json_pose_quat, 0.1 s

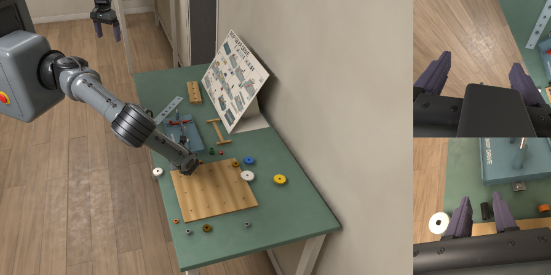R 234 -492 53, 56 56 -61, 71 -70 0, 34. L 530 19 372, 0 0 -100, 0 -100 0, 94. Base. Camera -649 -1058 1067, 68 33 -65, 44 -90 0
{"right": {"position": [0.234, -0.492, 0.053], "rotation": [0.171, -0.829, -0.345, -0.406], "gripper": 0.034}, "left": {"position": [0.530, 0.019, 0.372], "rotation": [0.000, 1.000, 0.000, 0.000], "gripper": 0.094}, "base": [0.000, 0.000, 0.000]}

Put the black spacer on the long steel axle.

{"right": {"position": [0.234, -0.494, 0.029], "rotation": [0.169, -0.830, -0.344, -0.406]}, "left": {"position": [0.530, 0.020, 0.372]}}
